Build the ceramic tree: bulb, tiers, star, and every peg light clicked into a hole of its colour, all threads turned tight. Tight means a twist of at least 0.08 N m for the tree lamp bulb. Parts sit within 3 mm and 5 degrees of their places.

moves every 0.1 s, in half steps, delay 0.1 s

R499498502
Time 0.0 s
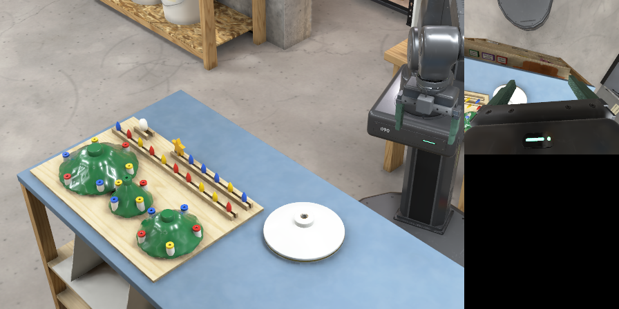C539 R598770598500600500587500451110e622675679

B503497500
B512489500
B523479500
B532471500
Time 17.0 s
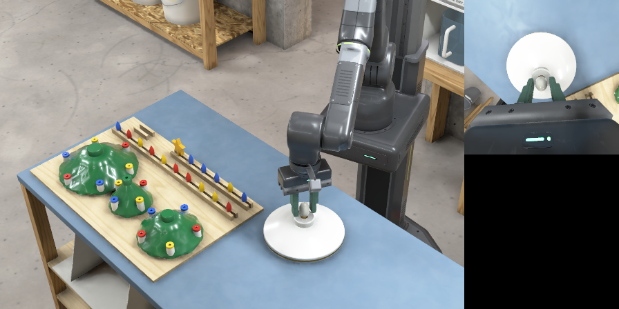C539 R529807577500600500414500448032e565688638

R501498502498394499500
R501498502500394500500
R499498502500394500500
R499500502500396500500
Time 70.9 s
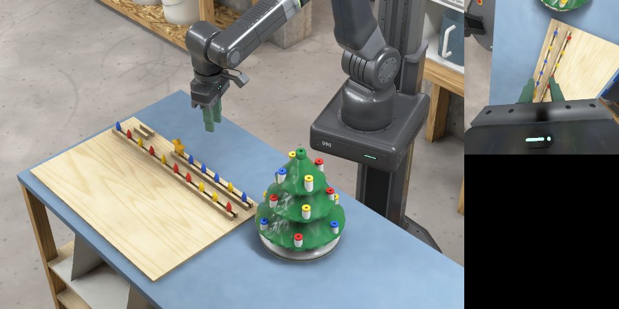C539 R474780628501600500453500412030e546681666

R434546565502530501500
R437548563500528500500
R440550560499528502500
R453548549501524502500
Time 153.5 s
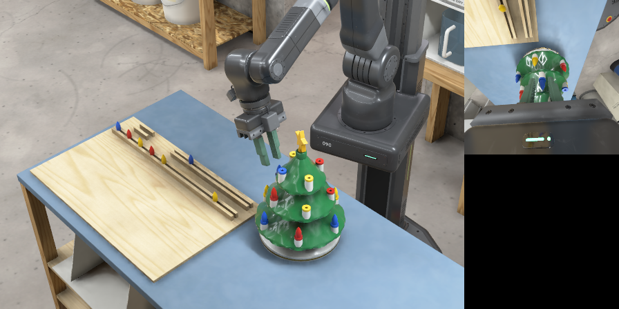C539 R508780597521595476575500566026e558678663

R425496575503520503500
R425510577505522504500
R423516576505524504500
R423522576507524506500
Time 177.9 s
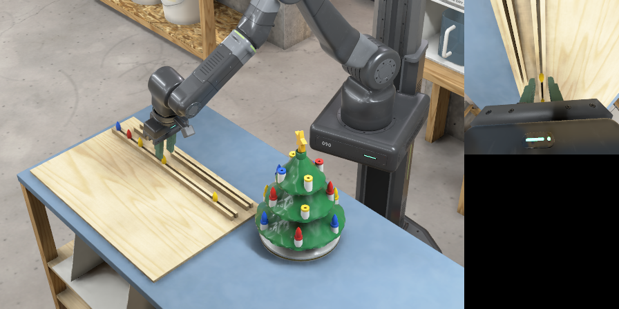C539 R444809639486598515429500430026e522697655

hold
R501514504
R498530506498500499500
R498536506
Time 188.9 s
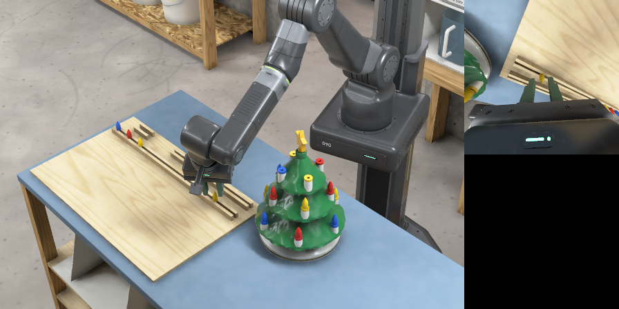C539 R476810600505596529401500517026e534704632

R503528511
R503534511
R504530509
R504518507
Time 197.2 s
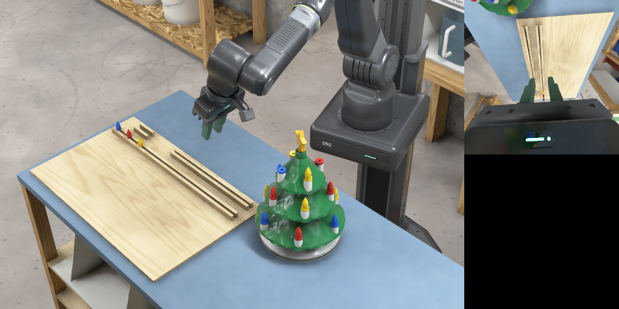C539 R474768606478595522429500429026e551684652

R445540580500486500500
R445538580500486500500
R443538580500488500500
R443540580500488500500
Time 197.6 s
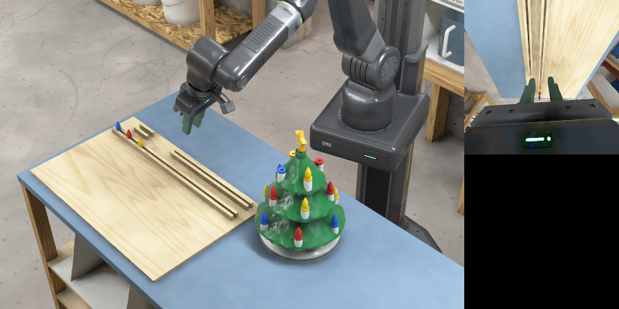C539 R461777624476595520437500422026e545684658

R441540577500488500500
R439538577500488500500
R439540577500488500500
R438540574499488502500
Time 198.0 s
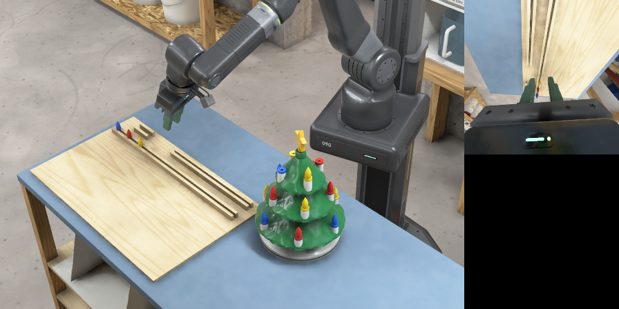C539 R447787641475595517445500417026e536686662

R437540572500488500500
R437538572500488500500
R435542569498490499500
R436544567498490499500
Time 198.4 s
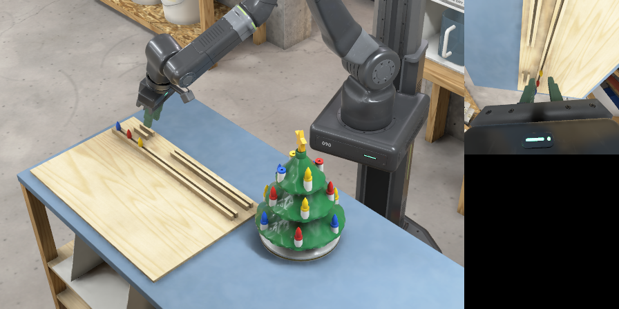C539 R432796657474596514452500412026e524692666

R439548562499490502500
R448548552499492502500
R466542532
R484532514502498501500
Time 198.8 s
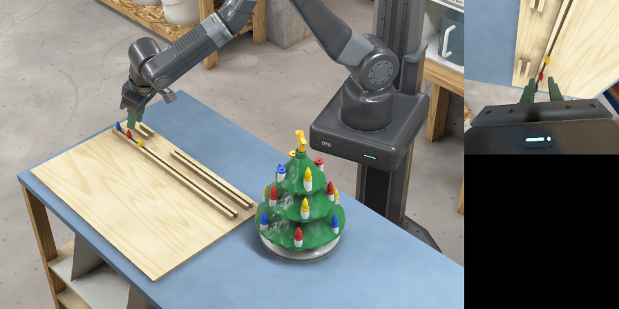C539 R420807668474596512457500410026e512700669

R495516505
R499504502
hold
hold
hold
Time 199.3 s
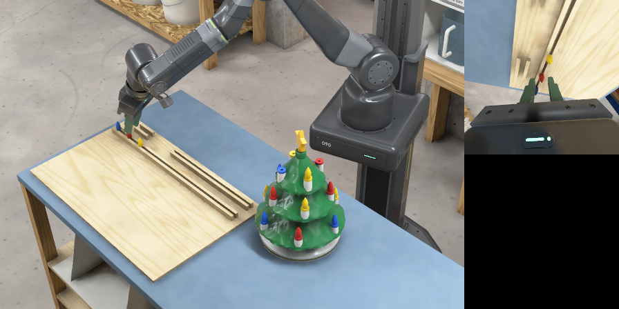C539 R419810668473596513458500409026e511702669

hold
R506496500
hold
hold
hold
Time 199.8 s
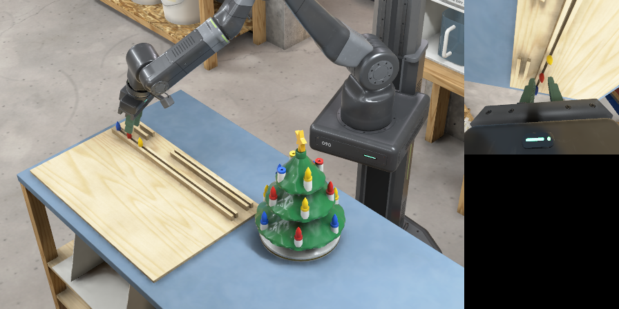C539 R420809668473596513458500409026e511701669

R499514502
R495528503
R493532504
R492530506
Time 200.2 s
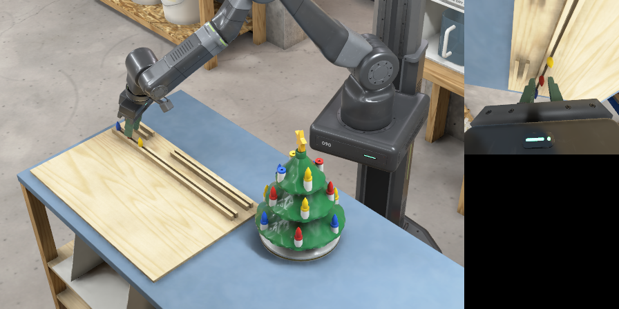C539 R418815668474596513458500409026e508704669

R497518503
hold
hold
R502496501499500502474
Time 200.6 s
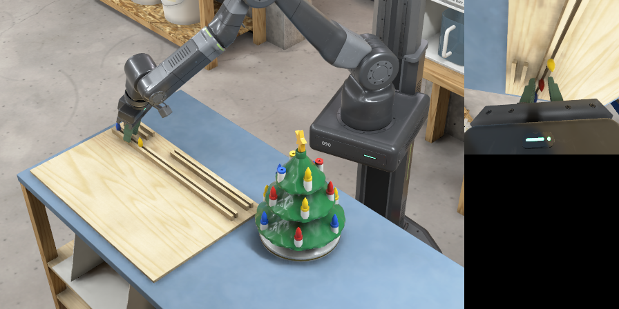C539 R418817669473596513458500409026e507706668

hold
hold
hold
hold
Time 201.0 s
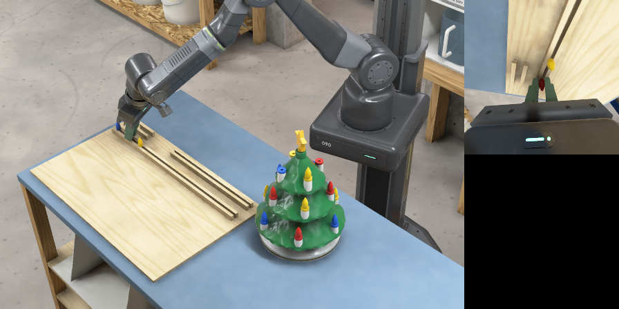C539 R418817669473595513458500409012e507705668

hold
R504496501
R504484501
R504468499
R514456494500498500500
R529448485500496500500
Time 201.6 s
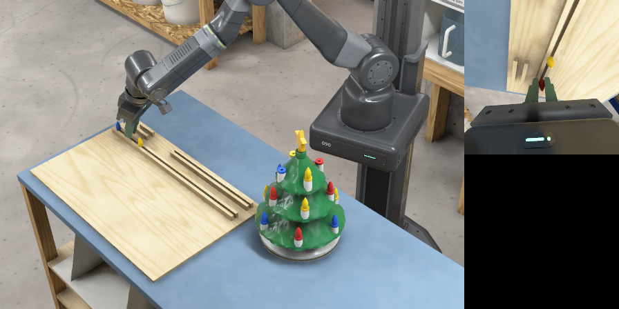C539 R418813668473595512458500409012e510702669

R550446470500492500500
R569446459500490500500
R579448453500488500500
R583452455500488500500
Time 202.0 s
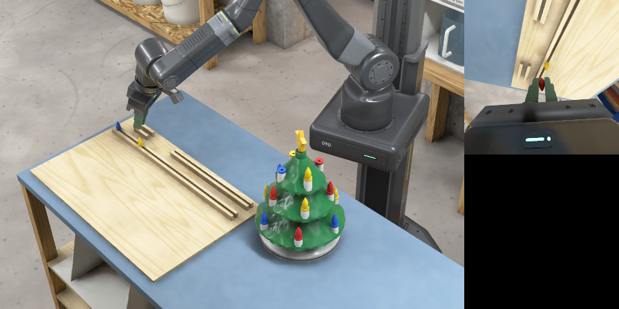C539 R430801661472595511464500407012e524692668

R585456455500488500500
R585458457500488500500
R586460459500488500500
R590460461500488500500
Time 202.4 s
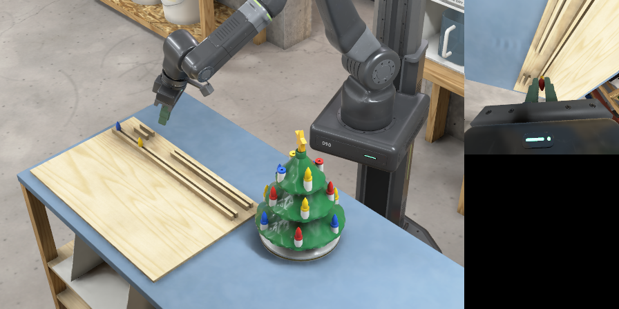C539 R448792651470595508473500404012e540683669

R593460463500490500500
R592462467500490500500
R593464472500490500500
R596464477500490500500
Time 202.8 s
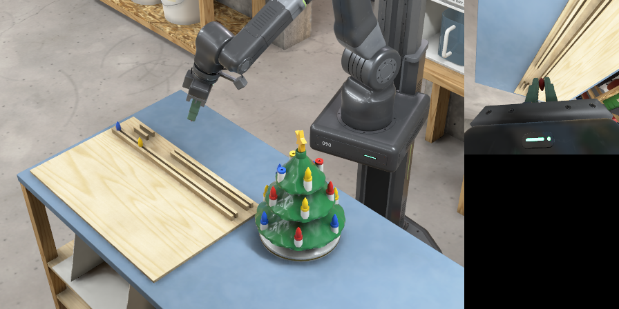C539 R468783643469595506481500402012e558676674

R598464482500490500500
R598466484500492500500
R598468484500492500500
R597470481500490500500
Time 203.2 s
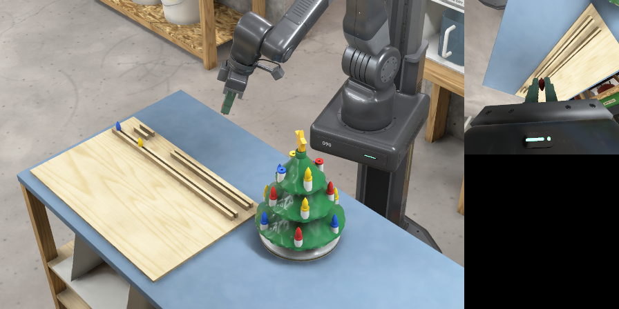C539 R490776639467594504488500401012e574672684

R596470475500488500500
R594472466498488499500
R588476452498486499500
R581480439500484500500
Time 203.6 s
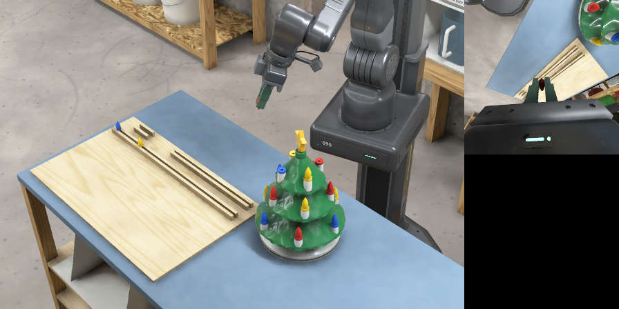C539 R511769633466594501497500400012e583672695

R572482427500484500500
R564484418500482500500
R556486410500480500500
R553488407500480500500
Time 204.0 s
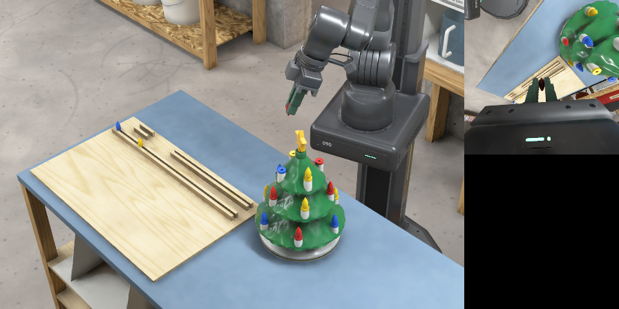C539 R526766617465594497510500401012e582672692

R548490403498482499500
R544490402498482499500
R538494407500482500500
R530496413500482500500
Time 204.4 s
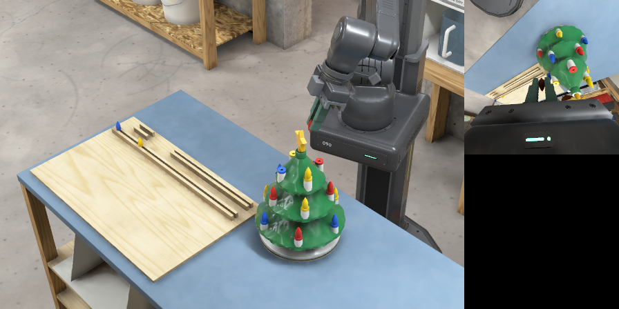C539 R537763596466594492524500403012e580672679

R519500433498486499500
R508504455498492499500
R496508476
R488512490498498499500
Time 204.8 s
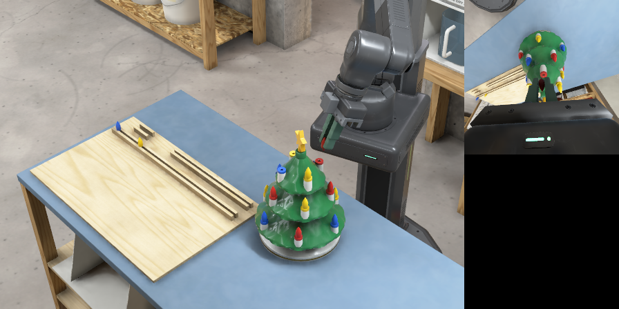C539 R540764582467594489532500405012e580674670

R490510499
R495504503
hold
hold
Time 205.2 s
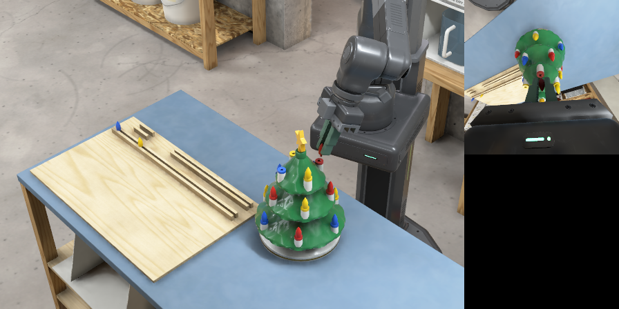C539 R539766581467594488533499406012e580674670

hold
hold
hold
R498500501
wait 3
R499508504
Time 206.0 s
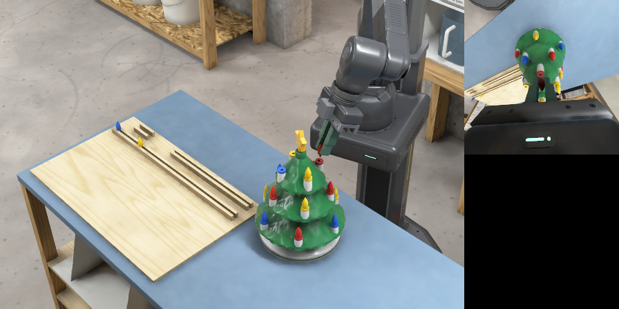C539 R538766581467594488533499406012e580674670

R497516503
R498518501
R498514501
R498508501
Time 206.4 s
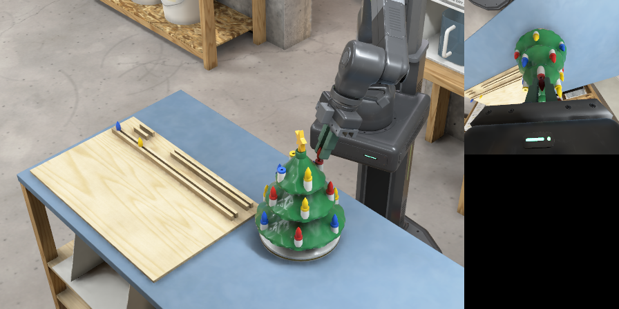C539 R538769581467594488533499406012e579674668

R498508501
R496510501
R494514500502500501500
R492516500
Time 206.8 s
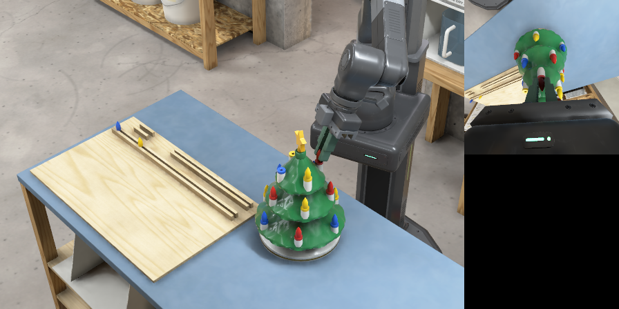C539 R538770582467594488533500406012e579675667

R492516500
R494510500
hold
hold
R498506501
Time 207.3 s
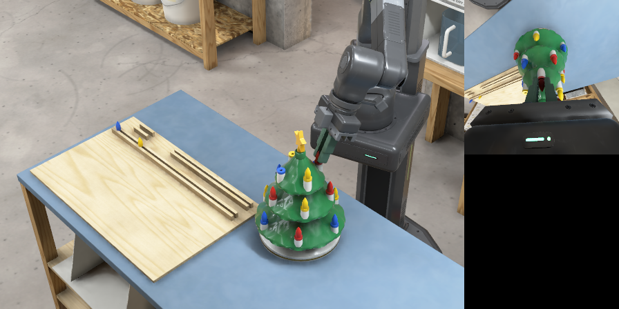C539 R537771581467594488533500406012e579675667

R499500502500500500514
R501498502
hold
hold
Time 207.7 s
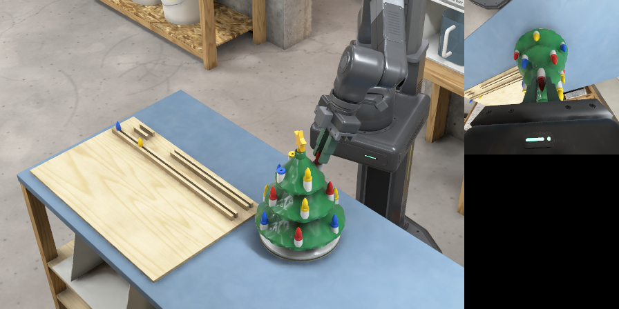C539 R537771582467594488533500406026e579675667

R501496502
R509486505
R516472509
R517458519500498500500
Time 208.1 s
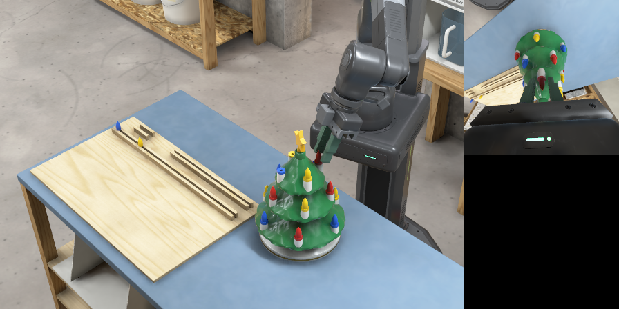C539 R539768582467594488533500406026e580674670

R512452532500494500500
R484462552500490500500
R453480566501486498500
R431498570501482498500
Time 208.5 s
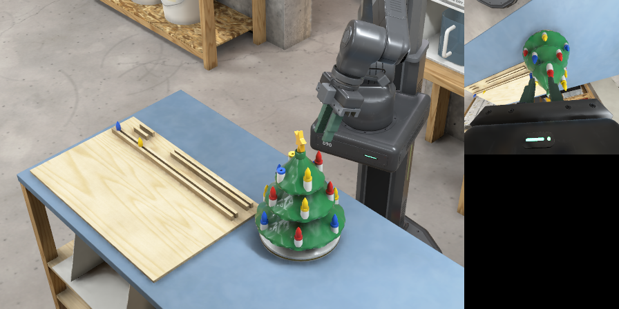C539 R534760594469594485542499409026e580672682

R423510570500480500500
R419518567502482501500
R418522564502482501500
R416526562500482500500
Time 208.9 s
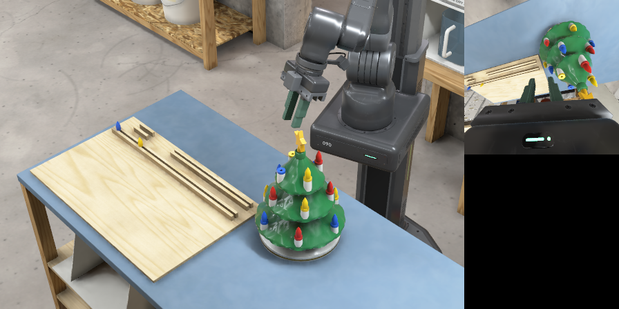C539 R518764607471594482553500415026e580672689

R416528562501484498500
R415530561502484499500
R414534557504482499500
R415540551502484499500
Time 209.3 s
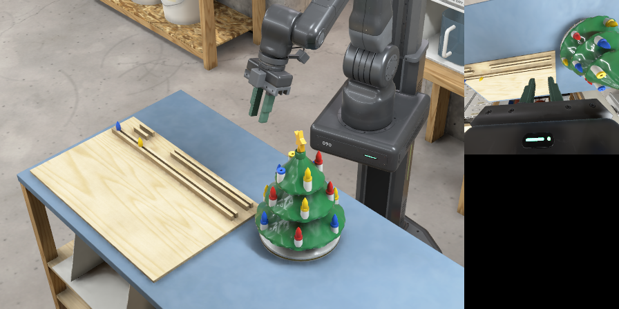C539 R499771621476595479564499423026e576672686

R414544549502484501500
R414544549502484501500
R414544549502484501500
R416542549502484501500
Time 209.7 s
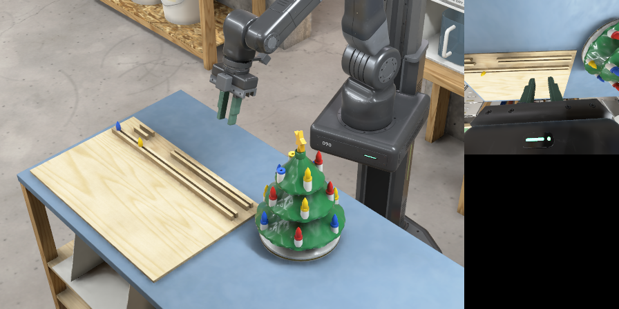C539 R480780631479595477573499432026e563674678

R416542549502484501500
R415540551502484501500
R415540551502484501500
R417540552502482501500
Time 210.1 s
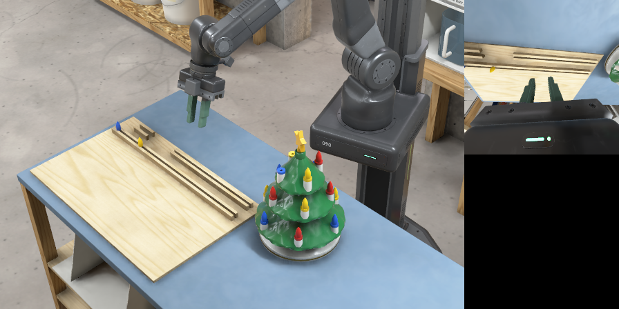C539 R461790643482595475581500442026e545680675

R420542550500482500500
R418540550500484500500
R417540552502484501500
R420540550501484502500
